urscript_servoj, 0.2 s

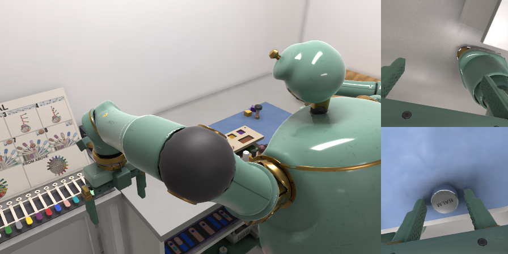R joints 136 100 -126 125 117 -107 64, 364 -450 30, 0 0 -100, -5 -100 0, 56. L joints 37 139 -24 126 156 -84 33, 328 437 217, 0 0 -100, 0 -100 0, 110. Torso joints 204. Base. Camera -184 672 745, 64 -56 -52, -66 -75 0
servoj([2.3659, 1.7392, -2.2025, 2.1774, 2.0383, -1.8697, 1.1153]) # right
rq_move(126) # right
servoj([0.6426, 2.4222, -0.4142, 2.1925, 2.7187, -1.4747, 0.5725]) # left
rq_move(0) # left
set_torso([0.204])
set_base([0.000, 0.000, 0.0000])

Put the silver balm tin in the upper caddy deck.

servoj([2.3627, 1.7421, -2.2069, 2.1765, 2.0287, -1.8602, 1.1083]) # right
set_base([0.000, 0.000, -0.0001])
